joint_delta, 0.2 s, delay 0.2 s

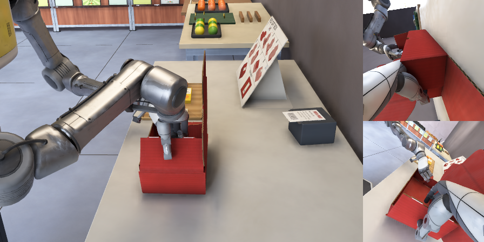R joints 35 39 -39 110 72 -74 -28, 568 -117 121, -1 -2 -100, 12 99 -2, 31, tips 14 17 122, 17 81 123, 6 47 81, -11 44 71. L joints 4 28 -36 108 27 -18 -69, 601 120 55, 90 -7 -44, -1 99 -16, 0, tips 19 -44 122, 19 -57 124, 7 -48 68, -11 -47 60. Torso joints 810. Base. Camera 653 -1010 627, -6 90 -43, 100 5 -3

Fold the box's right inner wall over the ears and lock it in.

R483514524504520504474493t502508500i499500500m500500500r500499501 L499501498499500507496501t504473485i506525482m500500500r500500500 T498 B500500500
